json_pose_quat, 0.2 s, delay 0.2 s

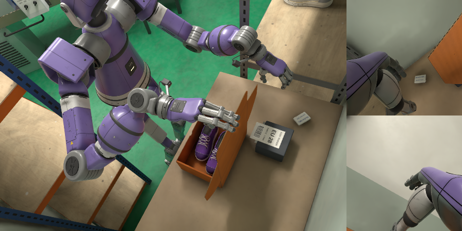R 537 -172 460, 79 10 -61, 61 0 79, 96, tips 16 -12 123, 21 106 124, 4 106 125, -12 107 122. L 578 177 186, 12 3 -99, -99 7 -12, 58, tips 15 -10 125, 21 -83 125, 4 -83 125, -12 -84 122. Base. Camera 696 -429 1063, -41 32 -85, 85 48 -23
{"right": {"position": [0.537, -0.172, 0.460], "rotation": [0.280, 0.616, 0.651, 0.344], "gripper": 0.096, "thumb": [0.016, -0.012, 0.123], "index": [0.021, 0.106, 0.124], "middle": [0.004, 0.106, 0.125], "ring": [-0.012, 0.107, 0.122]}, "left": {"position": [0.578, 0.177, 0.186], "rotation": [0.055, -0.683, 0.728, -0.029], "gripper": 0.058, "thumb": [0.015, -0.010, 0.125], "index": [0.021, -0.083, 0.125], "middle": [0.004, -0.083, 0.125], "ring": [-0.012, -0.084, 0.122]}, "base": [0.000, 0.000, 0.000]}

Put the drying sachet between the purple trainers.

{"right": {"position": [0.544, -0.171, 0.456], "rotation": [0.278, 0.617, 0.652, 0.342], "thumb": [0.015, -0.011, 0.123], "index": [0.021, 0.105, 0.124], "middle": [0.004, 0.107, 0.126], "ring": [-0.012, 0.106, 0.122]}, "left": {"position": [0.583, 0.177, 0.182], "rotation": [0.052, -0.683, 0.728, -0.027], "gripper": 0.059, "index": [0.021, -0.084, 0.126], "middle": [0.004, -0.084, 0.125]}, "base": [0.084, 0.004, -0.001]}
